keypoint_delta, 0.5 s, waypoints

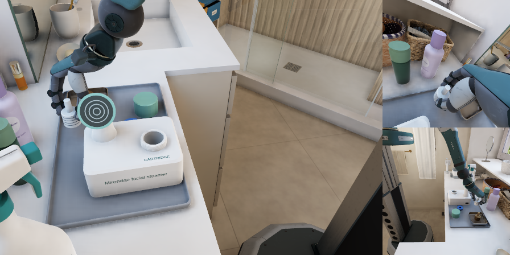R -233 414 512, -9 96 -28, -86 7 51, 28, tips 15 25 124, 24 68 126, 7 68 125. Base. Camera 1344, 3 66 75, 100 -4 0

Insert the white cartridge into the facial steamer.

R584400495488500507514499493t501513497i499492498m500494498 B500500500
